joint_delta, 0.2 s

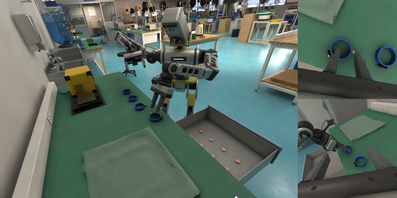R joints -4 121 20 129 72 -17 -119, 473 -194 416, 83 46 -33, 45 -89 -11, 85. L joints 87 0 -63 53 -115 80 12, 627 -50 263, 41 -29 -87, -59 -81 0, 32. Torso joints 198. Camera 1163 120 663, -80 -30 -52, -30 95 -8

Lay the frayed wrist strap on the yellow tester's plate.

R613368386550427484443500 L513557517538525531478518
